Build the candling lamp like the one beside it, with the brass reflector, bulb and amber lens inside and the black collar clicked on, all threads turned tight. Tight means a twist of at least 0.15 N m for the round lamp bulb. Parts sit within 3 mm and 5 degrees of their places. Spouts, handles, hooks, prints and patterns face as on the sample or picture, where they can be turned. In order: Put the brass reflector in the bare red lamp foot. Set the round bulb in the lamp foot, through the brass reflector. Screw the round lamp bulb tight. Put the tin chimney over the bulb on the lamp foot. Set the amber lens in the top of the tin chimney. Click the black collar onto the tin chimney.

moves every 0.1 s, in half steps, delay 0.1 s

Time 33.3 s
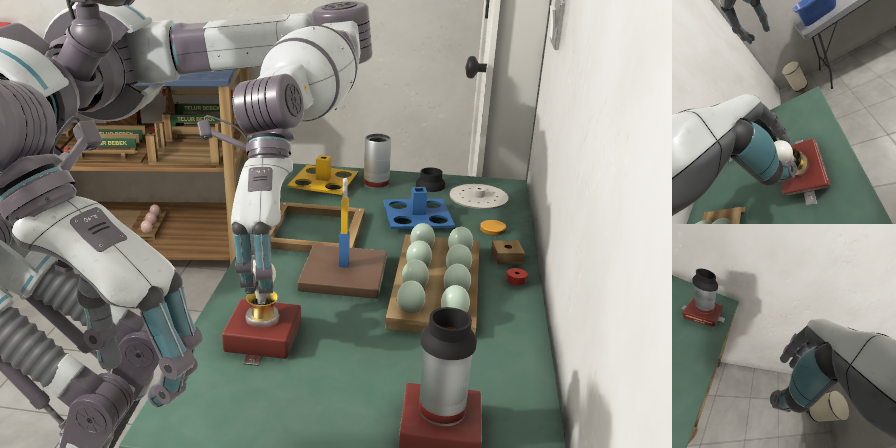C526 R457607389500600500586500450055t521520653i530596655m506596655e323583407 L473637483501600501497499600035t523471653i530417655m505415654e505577618

L504500503500574502500e502536486
L506500503500578500500
L506500501500580500500
L506502501500586502500e496556436
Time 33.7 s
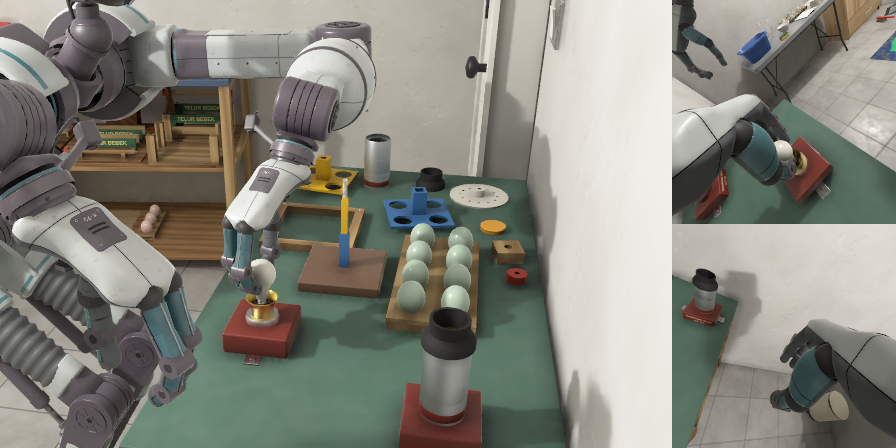C526 R457607389500600500586500450055t521520653i530596655m506596655e323583407 L473637483501600500554500584035t523471653i530417655m505414654e506586616

L506502501502594502500
L506502501502604500500e483530401
L506502501502610500500e477504390
L504502499502612500500e473446389
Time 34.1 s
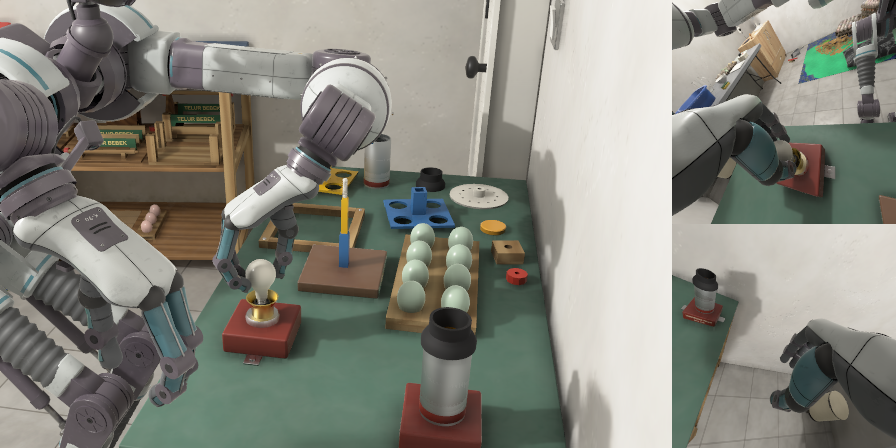C526 R457607389500600500586500450055t521520653i530596655m506596655e323583407 L474637484500600499592500540035t522471653i530417655m505414654e504596601

L504500497502612498500e468424391
L504498497502596498500e467432405
L502498498504570497500t499484496i500510497e473460431
L500498498504540497500t499492499i500505499m500503499
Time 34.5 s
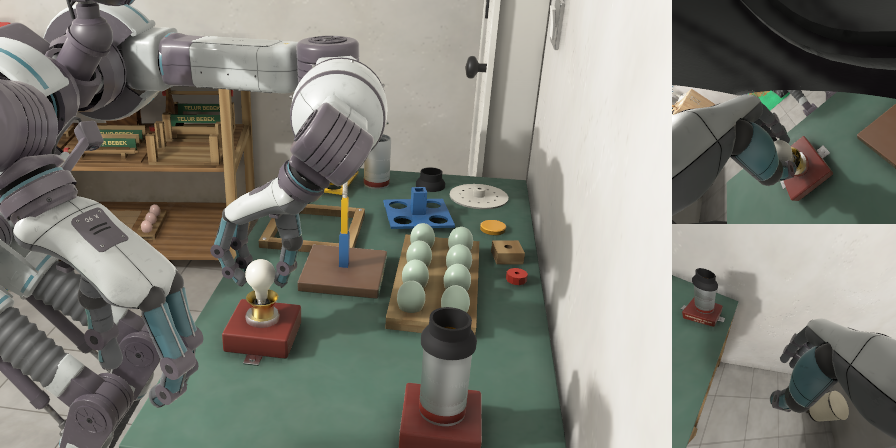C526 R457608389500600500586500450055t521520653i530596655m506596655e323583407 L475637484499600499592500461034t522471653i530418655m505414654e499586581

Lt500499500i500499500m500499500
L497494496500500500500t499500500
L495486493500492500500t500500499i500499500m500499500
L495486491500478500500t499500500i500499500m500499500e503490508
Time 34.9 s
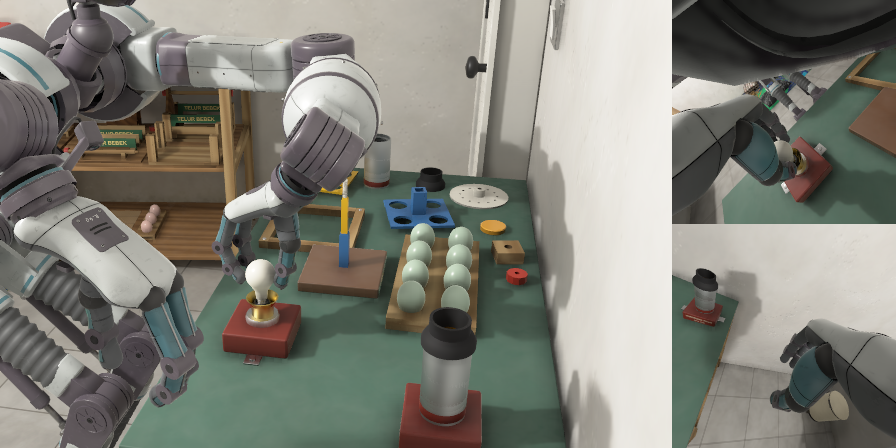C526 R457607389500600500586500450055t521520653i530596655m506596655e323583407 L475636484500600500588500452038t522473653i530416655m505413655e497584576

L497490494500462500500t500500499m500498500e510490529
L500496498500436500500t500503500i499496500m500495500e521500556
L502500500500410500500t499505500i499492499m500495500e530498587
L502502502498394500500t499505500i499492499
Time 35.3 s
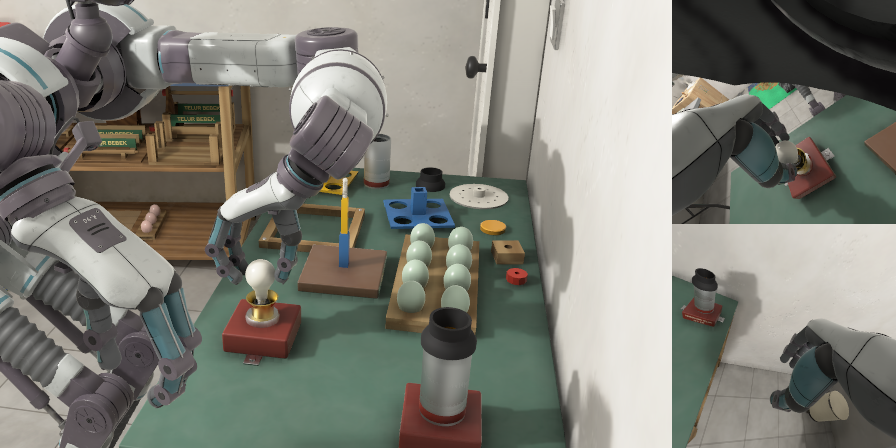C526 R457608389500600500586500450055t521520653i530596655m506596655e323583407 L474635483501600501599499484045t522476653i530412655m505410655e499582581

L504498501496388501500t500502500i500496500e528474621
L500498502496390503500t500499500
L500496500496394503500i500501500e509442600
L500500500496404503500i500501500m501499500e499422583
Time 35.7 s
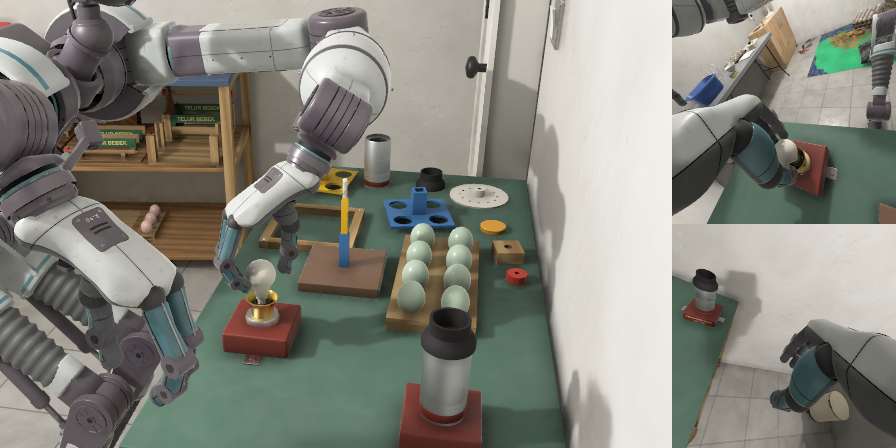C526 R457607389500600500587500450055t521520653i530596655m506596655e323583407 L475635483501600501581499558052t521478653i530406655m505407655e504577602

Re500500500 L502498500496414501500
L500498502496422501500
L498500502496430501500e464378517
L500496500496440501500
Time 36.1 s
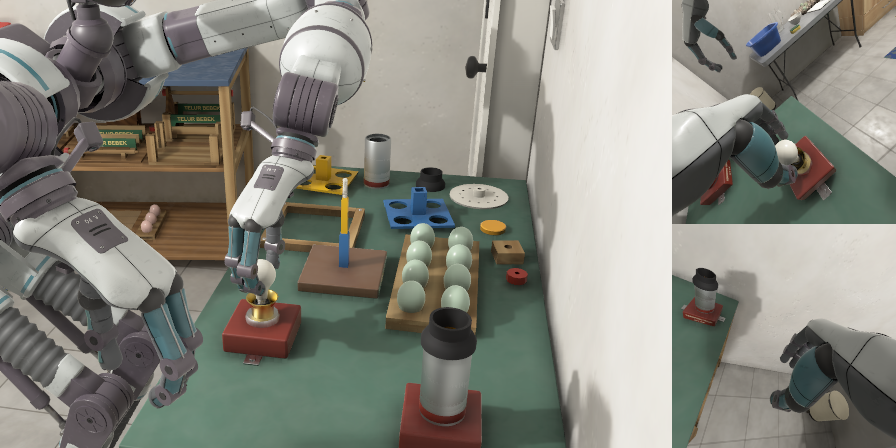C526 R457608389500600500586500450055t521520653i530596655m506596655e323583407 L475635483500600501534499594051t522478653i530407655m506406655e502559614

L500498500498448498500
L500502500500452498500
L500500502500452500500e447410469
L500500502500450500500e469452482
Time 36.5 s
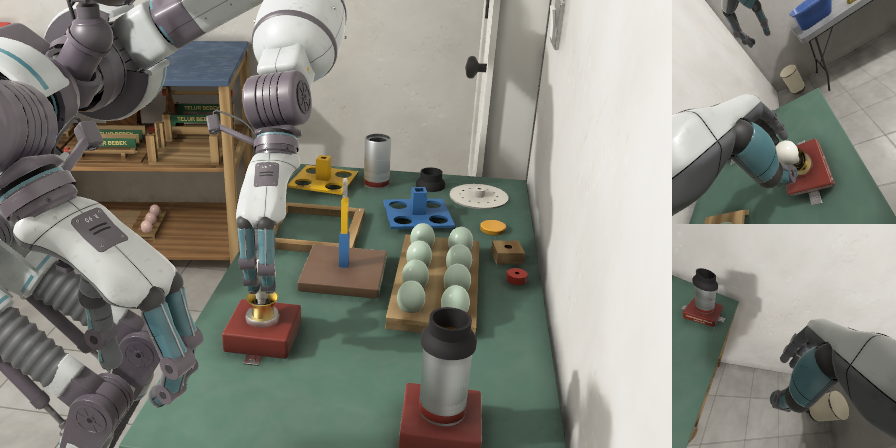C526 R457607389500600500586500450055t521520653i530596655m506596655e323583407 L475635482500600500501500600051t522478653i530407655m506406655e491534611

L500500502500448498500e495496491
L500502500500448498500e515528494
L502500498500446500500e526544495
L502500498500436500500e532562484
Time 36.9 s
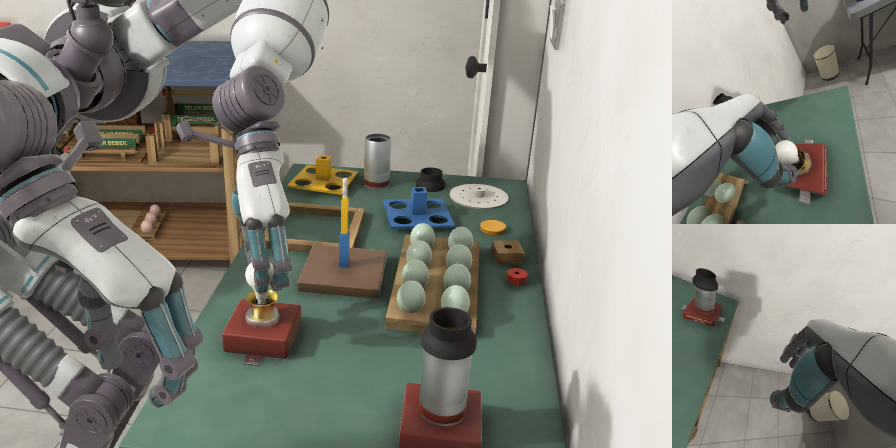C526 R457608389500600500586500450055t521520653i530596655m506596655e323583407 L475635483500600500465500594051t522478653i530407655m506406655e489530609

L500500500500420500500
L498500500500410498500
L498498498502404498500
L496502499502400498500e487526401
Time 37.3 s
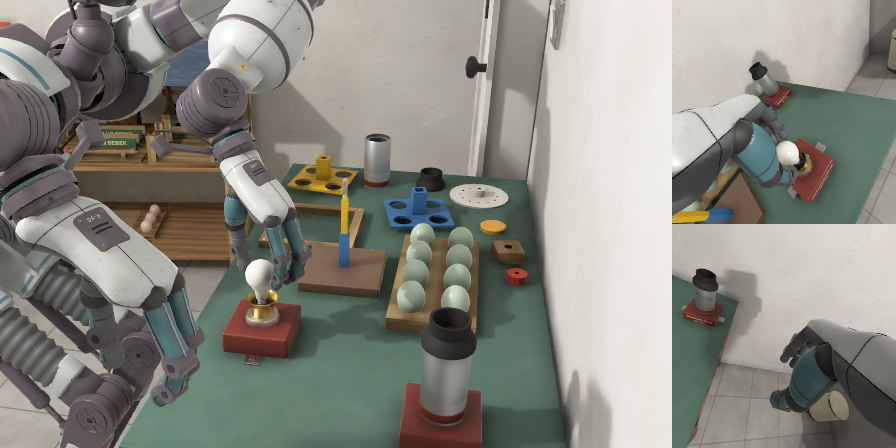C526 R457607389500600500586500450055t521520653i530596655m506596655e323583407 L475635483499600499417500556051t522478653i530407655m506406655e491537601

L498502500502398500500e514588409
L500504502502398500500t500499500i500502500m500502500e529636415
L503504504504394501500t500495500i500505500m500505500
L498504502504394501500i500505500m500505500
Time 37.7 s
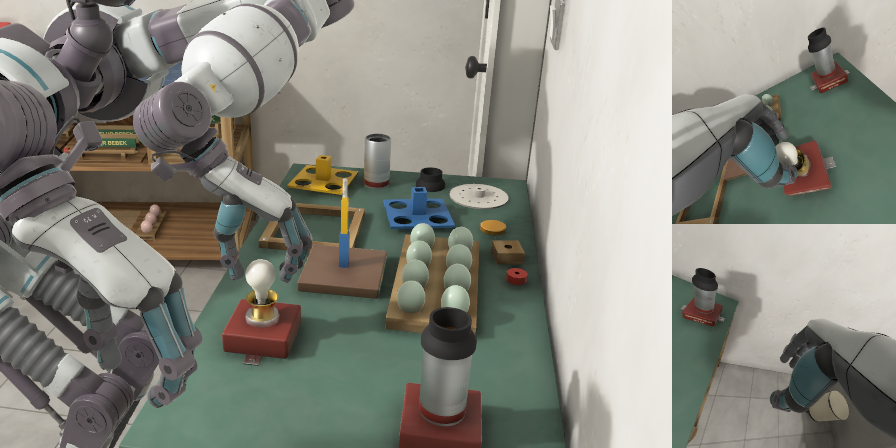C526 R457608389500600500586500450055t521520653i530596655m506596655e323583407 L475634483500600498400500497050t522478653i530407655m506407655e493551584

L494500499506414499500t500501500i500505500m500505500
L494500501504440499500t501501500i500505500m500505500
L498502502504468499500i500505500m500505500
L500502502502488502500t500499500i500501500m500501500
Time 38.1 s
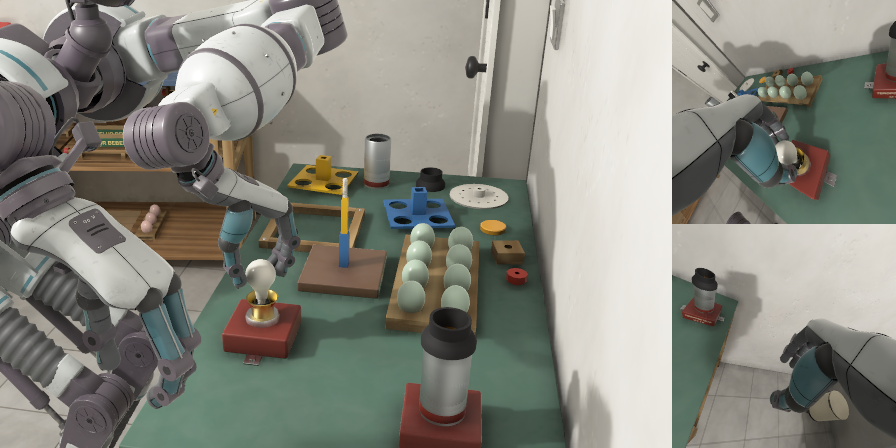C526 R457608389500600500586500450055t521520653i530596655m506596655e323583407 L475635483500600499422500437044t521477653i530413655m506414655e490561571

Lt500494499i500503499m500501499
Lt501488498i500506498m500502498
Lt501482497i500511497m500504498
Lt501483497i499512497m500505499
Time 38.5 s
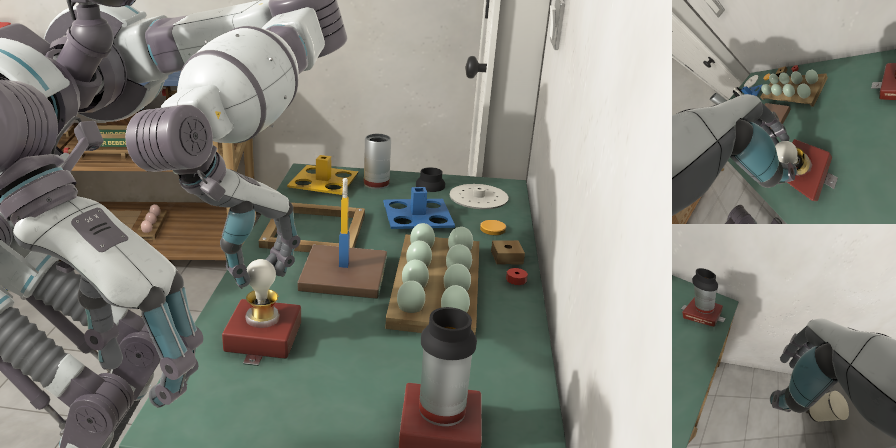C526 R457608389500600500586500450055t521520653i530596655m506596655e323583407 L475635483500600500423500436038t522473653i530414654m506415654e490562570

L500500502500502500500t501481496i499515496m500506498
L500502502500506500500t501480495
L500502500500516500500t501478495i500517496m500508498
L500502500500534500500
L500502500500560500500
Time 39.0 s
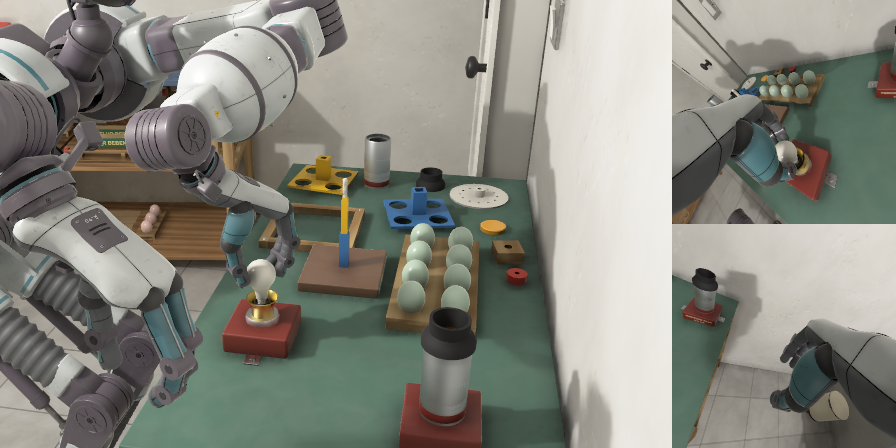C526 R457608389500600500586500450055t521520653i530596655m506596655e323583407 L475635483500600500420500440037t522472653i530414654m506416654e490561570

L500502500500586500500e521474564
L500502500500604500500e536504586
L500502500500612500500e546530605
L502502500498614500500
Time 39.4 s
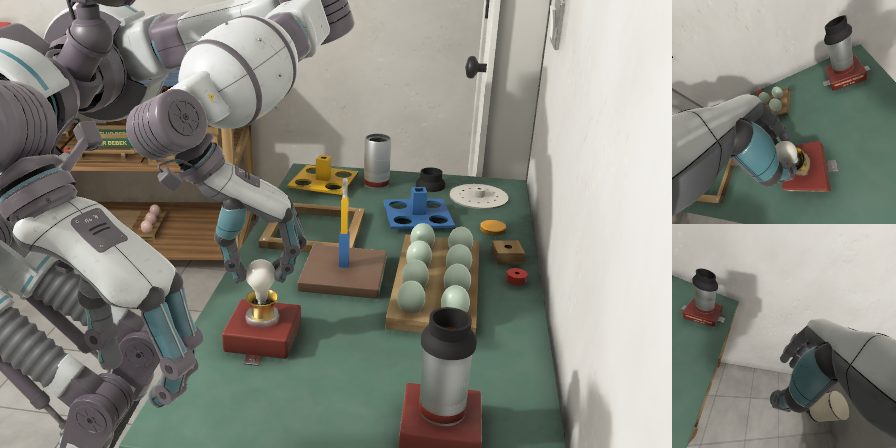C526 R457607389500600500587500450055t521520653i530596655m506596655e323583407 L475635483500600501400500490036t521472653i531415655m506417654e495559582

L500502502498612500500
L500500502498608500500e529530613
L502500502498602500500
L502500502498596502500e518534588
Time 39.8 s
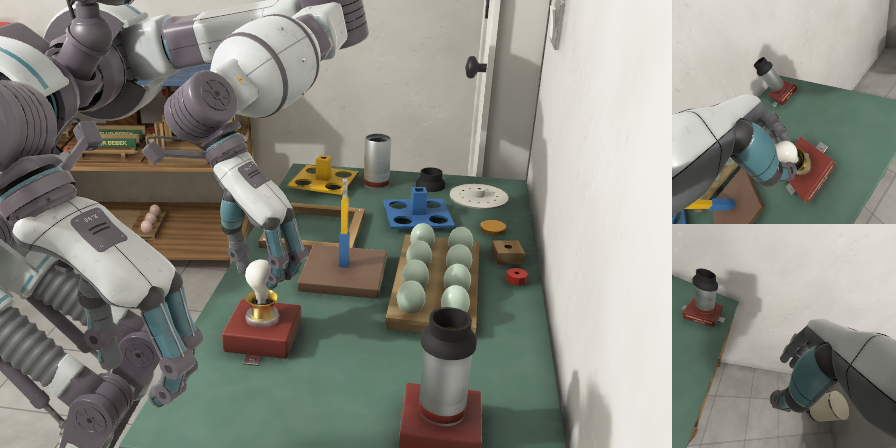C526 R457608389500600500586500450055t521520653i530596655m506596655e323583407 L475635483501600502423499564036t522473653i531415655m506417654e502565603

L502500502496588503500
L502500502496580503500e509532551
L502500502498574502500
L502500502500574502500
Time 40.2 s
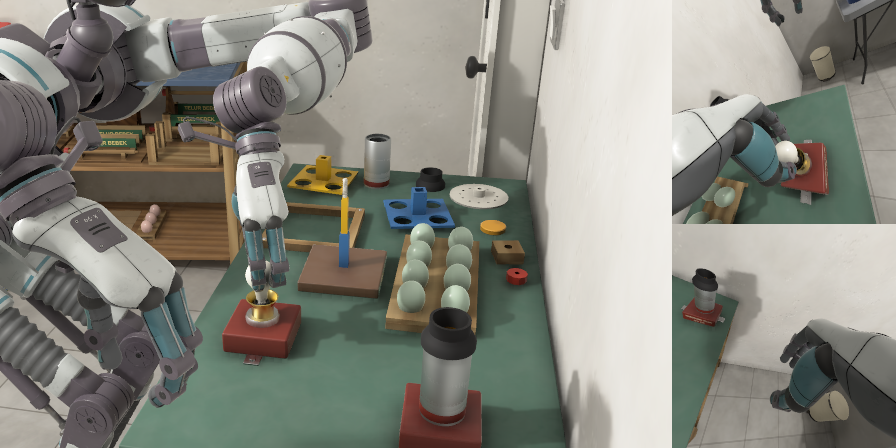C526 R457608389500600500586500450055t521520653i530596655m506596655e323583407 L474635483501600500475500597036t522473653i531415655m506417654e505571617

L502500502500572502500
L502500502498572502500
L502500502498574502500e503562475
L502500502500578500500
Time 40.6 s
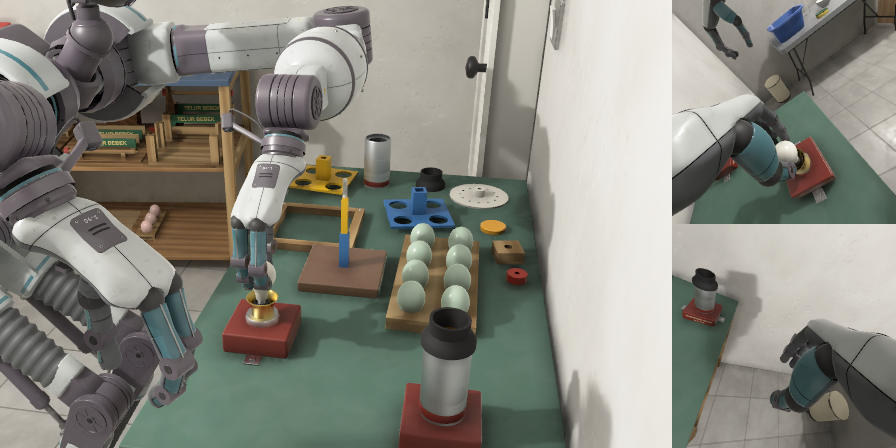C526 R457608389500600500586500450055t521520653i530596655m506596655e323583407 L474635483500600500526500596036t522473653i531415655m506417654e506581618

L502502500502582500500
L502502500502592500500
L502502500502602502500e487536403
L502502500502608500500
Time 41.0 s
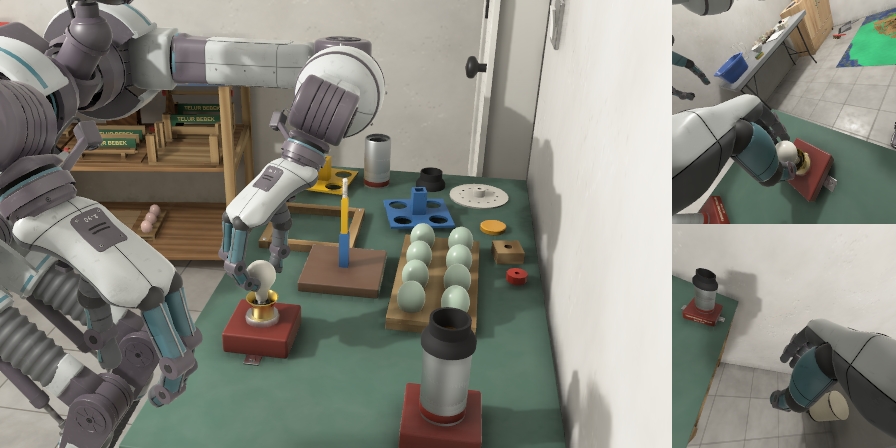C526 R457607389500600500586500450055t521520653i530596655m506596655e323582407 L474635483501600500569500572036t522472653i531415655m506417654e505594607

L500502500502612500500e475468388
L500502500502614500500e469426389
L500500500502608498500e464408396
L500500500502586498500e467436422
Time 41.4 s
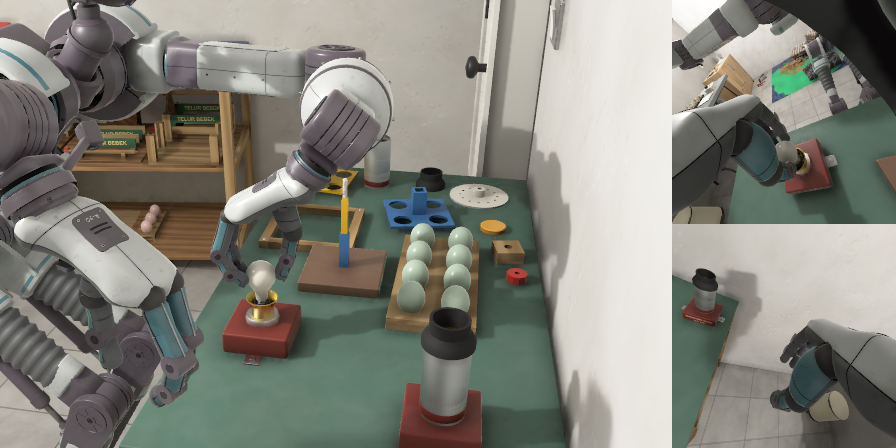C526 R457607389500600500586500450055t521520653i530596655m506596655e323583407 L474635483500600499600500494036t522472653i531415655m506417654e501589586

L500500500504558497500t501483497i499513497m501505499
L500500500502528500500t500494499i499504499m500502499
L500500500502508500500t499500500i500499500m500499500
L500502500502496500500
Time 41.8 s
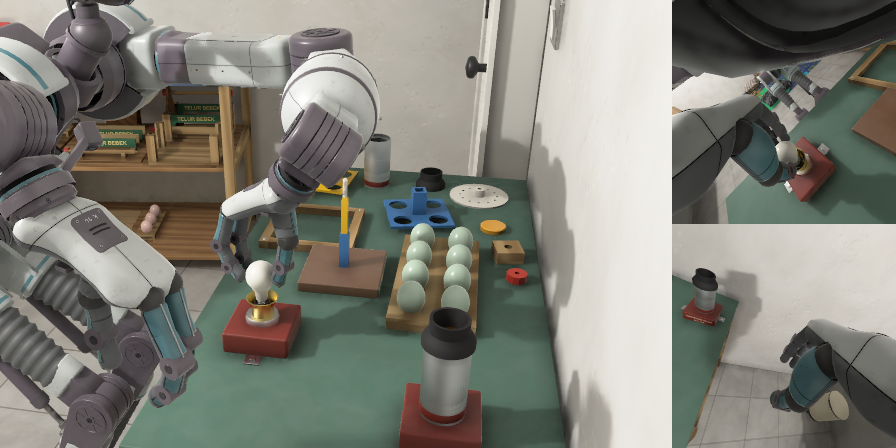C526 R457608389500600500586500450055t521520653i530596655m506596655e323583407 L474635483500600499587500451037t522473653i531415655m506417654e496582575

L500502500502488498500t500501500i500499500m500499500
L500502500500472500500m500499500e509496525
Re498504500 L500500500500452500500t500502500i500497500m500497500
L502500502500424500500t500505500i500493500m500492500
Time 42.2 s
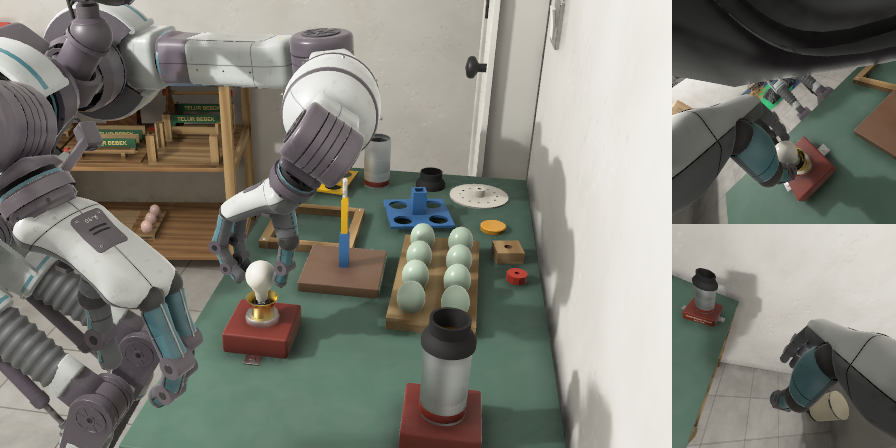C526 R457608389500600500586500450055t521520653i530596655m506596655e323583407 L474635483500600500591500460041t521475653i531413655m505415654e497581577

L502502502498402500500e533500595
L504498501498390500500t500502500i499497500e531482611
L502496502496390503500t500499500e524464618
L500496500496392503500t500498500
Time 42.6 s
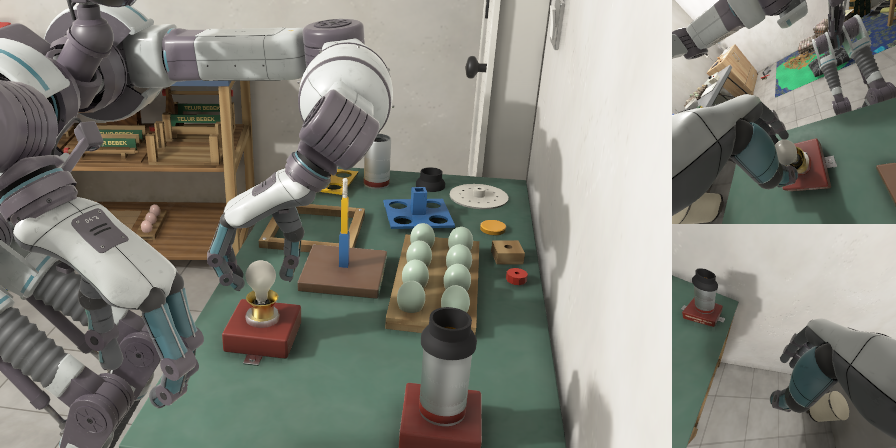C526 R457608389500600500587500450055t521520653i530596655m506596655e323583407 L475636483501600502598498521052t521479653i530406655m505408654e502580593

Re498498500 L500496500496396501500e502428595
L500498500496406501500e492410574
L500496500494418501500e479390551
L500498500496426501500
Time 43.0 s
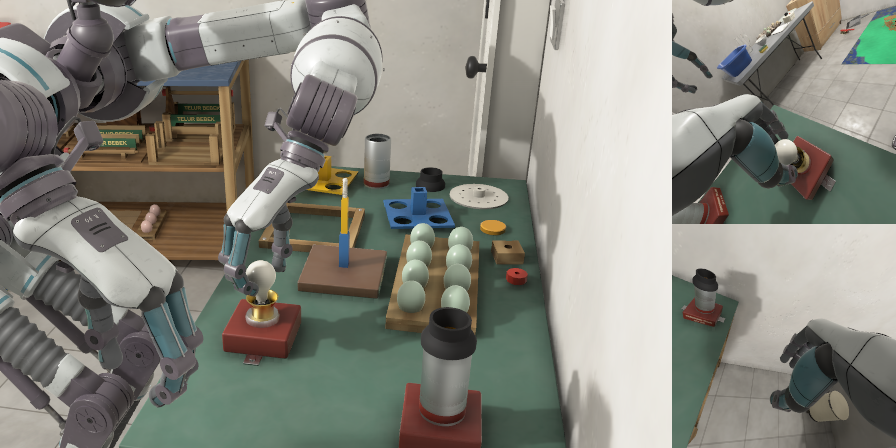C526 R457608389500600500586500450055t521520653i530596655m506596655e323583407 L475636483501600502565498576050t521478653i530407655m505407654e503565611

L500498500496436501500
L500496498498444500500e443368483
L498498500498450500500
L498498498498452498500e408352444
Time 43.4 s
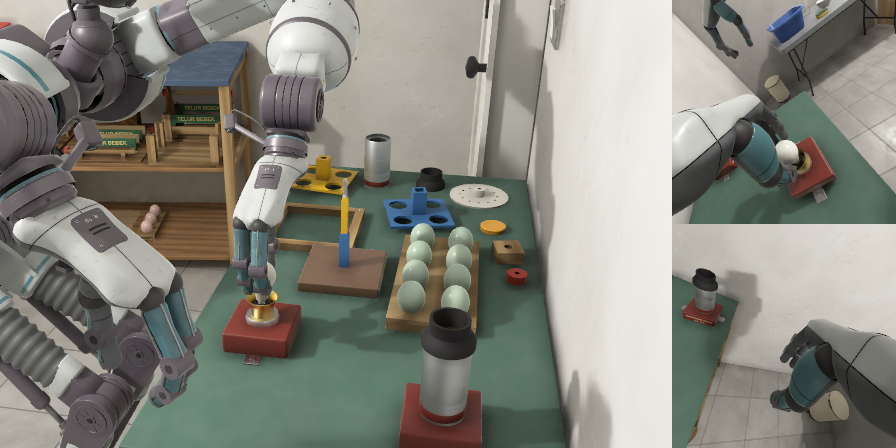C526 R457607389500600500586500450055t521520653i530596655m506596655e323583407 L475635483499600501515499599050t521478653i530407655m505407654e495541613

L498500500498454498500
L500498502500456500500e403390434
L500500502502458500500e447448463
L502502502500458500500e491494489
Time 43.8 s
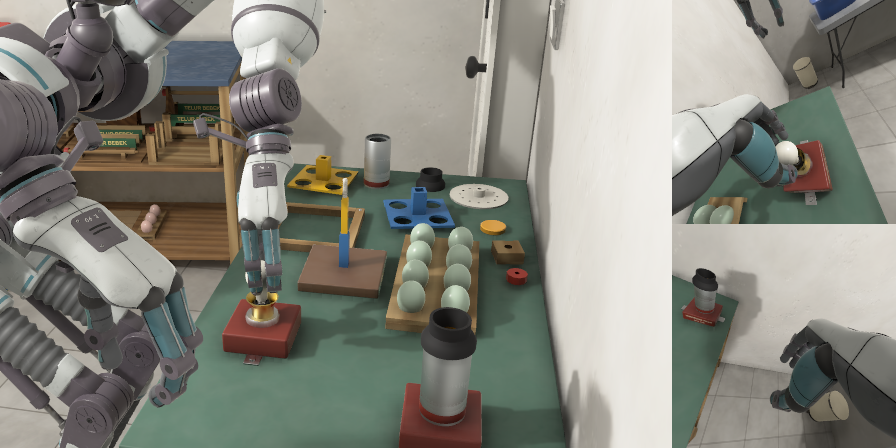C526 R457607389500600500586500450055t521520653i530596655m506596655e323583407 L475635482500600500486500599050t521478653i530407655m505407654e476514601

L504500499500458498500e519520504
L502498500500456498500e533536508
L500498498500440500500e536546497
L498500498500422500500
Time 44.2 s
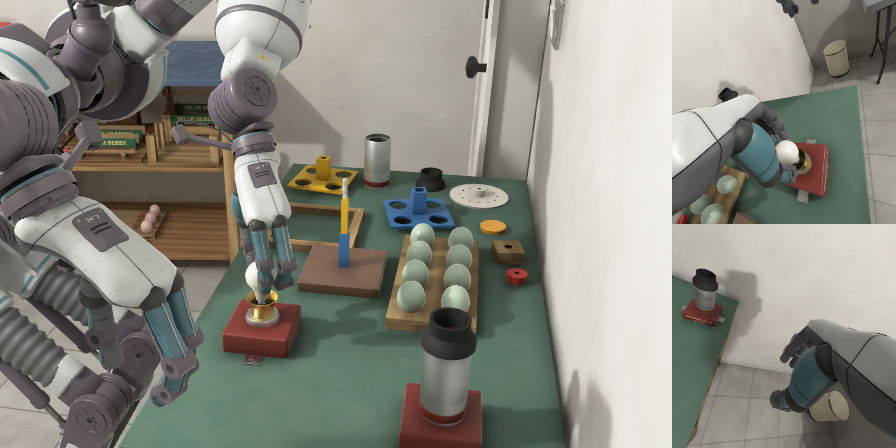C526 R457607389500600500586500450055t521520653i530596655m506596655e323583407 L475635483500600500454500589050t521478653i530407655m505407654e478516600

L498502498500412500500e514536450
L498500498500408498500e533568445
L500502500500404500500e551606441
L500504502502398500500e551630431
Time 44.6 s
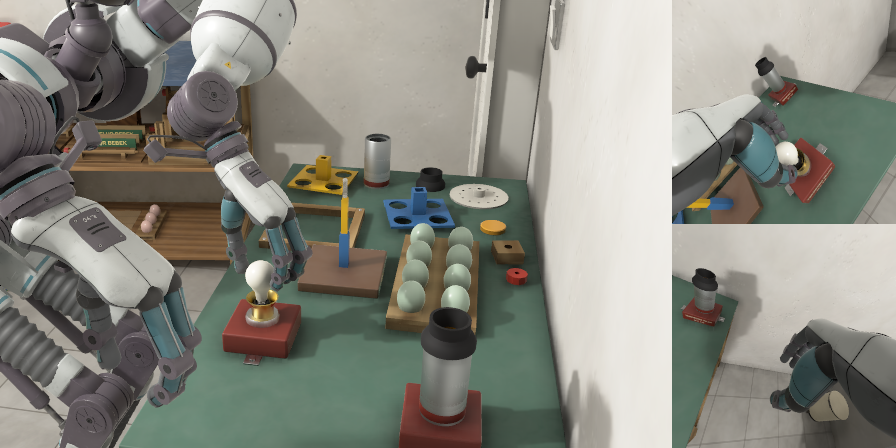C526 R456607389500600500586500450055t521520653i530596655m506596655e323583407 L475635482500600499412500548050t521478653i530407655m505407654e483526593

L498504502502394502500t500498500i500503500m500502500e542644420
L496504501504392501500t500495500i500506500m500505500
L496504501504396501500i500506500
L494502501504416499500t500501500i500506500m500505500
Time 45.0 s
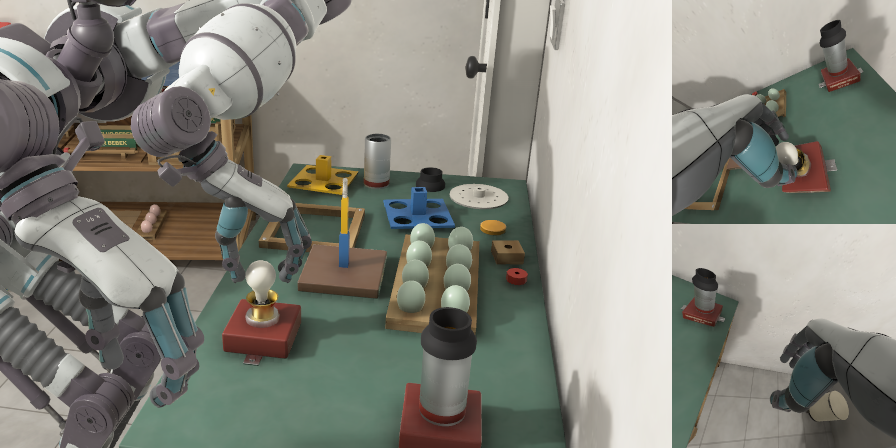C526 R457608389500600500586500450055t521520653i530596655m506596655e323583407 L476635483499600498403499476047t521476653i530410655m505409654e491551579

L496502503504442499500t500501500i500506500m500505500
L500502502504470501500i500502500m500505500
L498502500502490502500i500501499m500505500
Lm500505500
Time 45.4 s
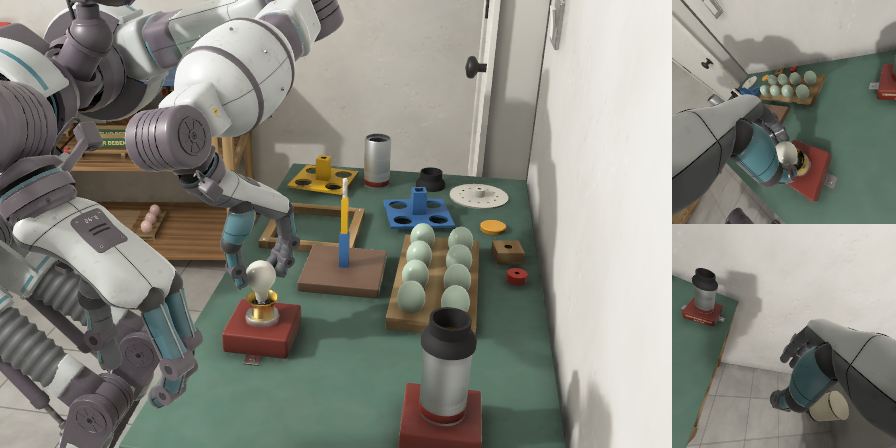C526 R457608389500600500586500450055t521520653i530596655m506596655e323583407 L475635483500600499423500436041t521476653i530414655m505416654e488555570

Lt501495499i500505499m500501499
Lt501486498i500511498m501503498
L498502500500504500500t502478495i499517496m501506497
L500502500500510500500t502477495i499518495m501508497
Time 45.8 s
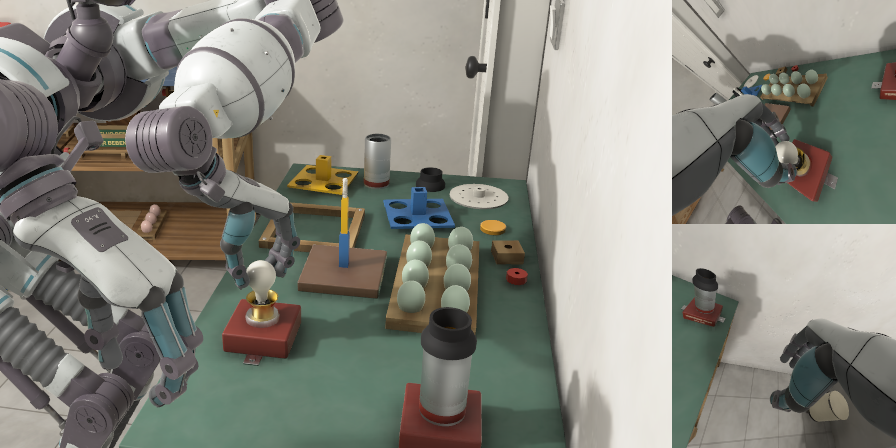C526 R457607389500600500586500450055t521520653i530596655m506596655e323583407 L475635483500600500423500436038t521474653i530415655m506417654e488555569

L500502498500528500500t502477495
L500502498500548500500t501480496i500516496m500507498e521512534
L500502500500576500500t501484497i500514497m500506499e534524556
L500502500500598502500t502481496i500516496m500507498e545534581
